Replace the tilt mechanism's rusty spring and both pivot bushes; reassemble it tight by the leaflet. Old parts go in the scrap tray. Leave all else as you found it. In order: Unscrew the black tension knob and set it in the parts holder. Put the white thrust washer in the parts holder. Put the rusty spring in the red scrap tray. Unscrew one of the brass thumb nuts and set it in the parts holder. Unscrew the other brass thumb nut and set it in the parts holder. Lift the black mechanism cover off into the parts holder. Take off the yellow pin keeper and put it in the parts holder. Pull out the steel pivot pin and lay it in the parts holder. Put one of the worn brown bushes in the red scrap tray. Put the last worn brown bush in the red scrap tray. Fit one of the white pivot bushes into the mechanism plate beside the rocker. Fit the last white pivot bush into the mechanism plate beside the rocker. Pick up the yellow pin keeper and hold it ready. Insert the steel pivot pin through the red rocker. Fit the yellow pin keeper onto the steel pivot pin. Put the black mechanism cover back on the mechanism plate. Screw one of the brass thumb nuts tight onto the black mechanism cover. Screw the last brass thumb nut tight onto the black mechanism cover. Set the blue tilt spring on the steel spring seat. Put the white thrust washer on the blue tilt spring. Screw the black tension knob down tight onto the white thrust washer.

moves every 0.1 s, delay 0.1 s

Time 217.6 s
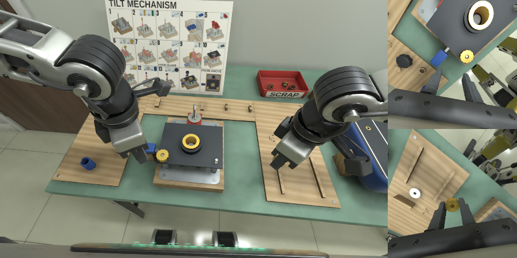C555 R546596293500600500434500425029e613524282 L464590296501600500557500418044e392515286 E502555

R443480498500475501500 L439522502500454500500e453522443
R445485498499475501500 L441523502500455500500
R453493499500479501500 L447523502500460500500
R463502499500484500500 L456522502500466500500
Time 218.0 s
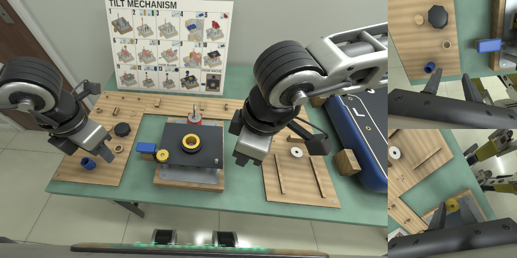C555 R523588293500600500466500406029e591520299 L439599297501600501596499471044e376524262 E502555

R477507499500490501500 L471517502500477501500
R489508500500495501500 L484511501500488501500
L493505500
R500502500 L498501500500499500500
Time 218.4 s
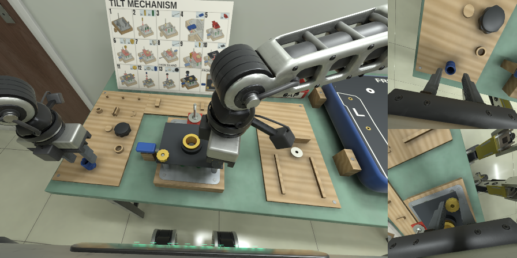C555 R514591292500600500478500402029e584522302 L427606298501600500600499500044e373528255 E502555

L500500500
hold
hold
hold
R500500500500495500500 L500501501
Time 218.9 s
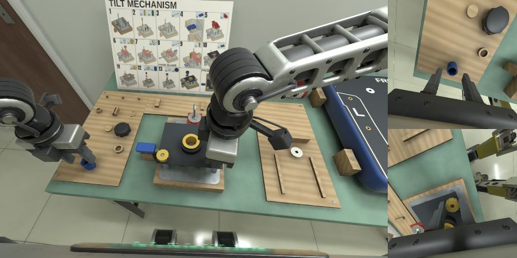C555 R514591292500600500478500402029e584522302 L427606298501600501600499500044e373528255 E502555

R500501501500491500500 L500504502
R500504501500490500500 L500510502
R500507500500491500500 L500515502
R500507500 L499515501
